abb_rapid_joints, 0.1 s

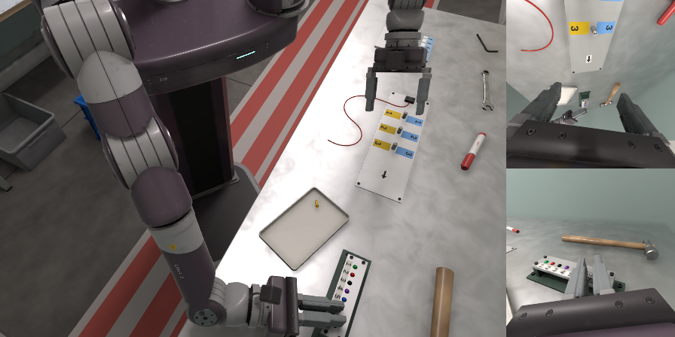R joints -3 87 37 24 -66 -67 -160, 610 24 58, 49 86 -14, 87 -47 15, 14. L joints 59 8 63 100 -97 -39 -21, 318 348 153, 56 -29 -78, 77 54 35, 94. Torso joints 790. Camera 674 -161 691, -52 25 -82, 44 90 -1
T_ROB_R: MoveAbsJ [-2.5,87.0,37.5,24.0,-66.1,-66.8,-159.9], vmax, fine, tool0;
T_ROB_R: g_MoveTo 13.7;
T_ROB_L: MoveAbsJ [59.3,8.2,62.8,100.4,-97.1,-39.3,-20.5], vmax, fine, tool0;
T_ROB_L: g_MoveTo 94.0;
Set_torso [790.4];

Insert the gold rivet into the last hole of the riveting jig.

T_ROB_R: MoveAbsJ [-2.7,84.0,39.4,25.6,-66.1,-66.5,-159.9], vmax, fine, tool0;
